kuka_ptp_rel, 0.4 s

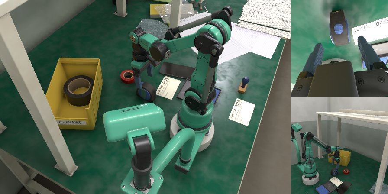R joints 17 1 131 -2 98 -13, 219 -73 96, -14 1 -99, -7 -100 0, 62. Camera -95 508 766, 31 -57 -76, -88 -48 0

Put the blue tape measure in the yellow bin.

PTP_REL {A1 0.24, A2 1.01, A3 1.64, A4 0.00, A5 0.01, A6 0.00}
